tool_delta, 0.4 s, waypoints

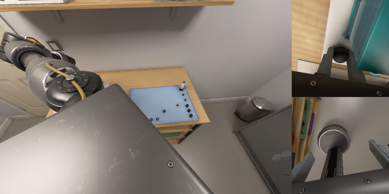R 409 338 -13, 0 100 0, 62 0 -78, 110. L -497 659 541, 0 100 0, 99 0 12, 27. Base. Head 52 54. Camera 751, 0 81 59, 100 0 0

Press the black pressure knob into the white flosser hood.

R500502501500500500500 L499500496499500500512 B500500500 E499500
